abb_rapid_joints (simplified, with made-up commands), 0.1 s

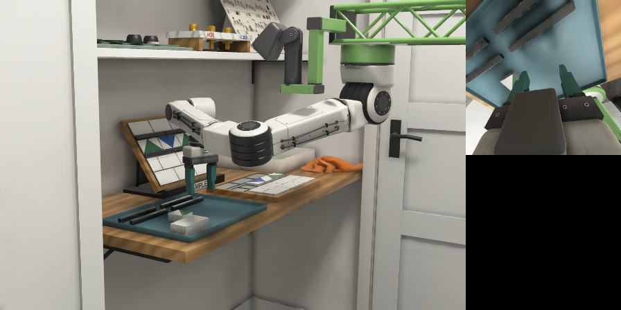R joints -72 75 81 99 -77 -101 -9, 757 170 76, 0 0 -100, -28 -96 0, 63. Torso joints 395. Base. Camera -282 1457 438, 58 -80 -16, -81 -58 1
MoveAbsJ [-72.4,75.2,81.2,99.5,-76.8,-100.8,-8.6], v10, fine, tool0;
g_MoveTo 62.6;
Set_torso [395.5];
Set_base [0.0,0.0,0.0];

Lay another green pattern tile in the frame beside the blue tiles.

MoveAbsJ [-76.8,75.9,81.2,96.1,-76.9,-100.1,-10.5], v300, fine, tool0;
Set_torso [394.6];
